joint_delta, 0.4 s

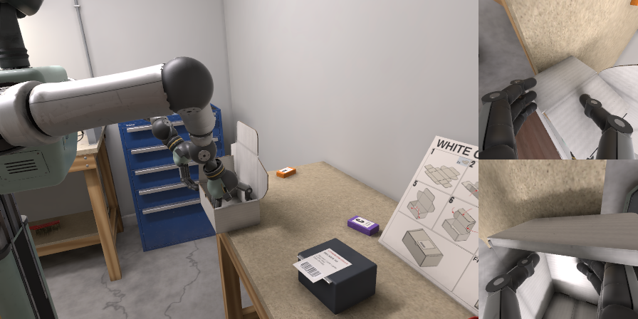R joints 99 23 -118 109 -55 -22 -6, 550 -61 894, 39 10 -92, -92 5 -39, 59, tips 0 -40 145, 23 36 145, 0 38 146, -23 38 147. L joints 64 65 -83 131 -35 -24 -64, 491 115 945, 48 -53 -70, 77 -13 62, 69, tips 0 44 145, 23 -43 147, 0 -43 146, -23 -43 147. Torso joints 752. Base. Camera 315 -933 1367, 26 91 -33, 95 -30 -7

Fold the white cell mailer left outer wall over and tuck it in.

R481509488500534470481502t500500500i500530501m500501500r500500500 L554433496486385474465502t500501500i500500500m500500500r500500500 T499 B500500500
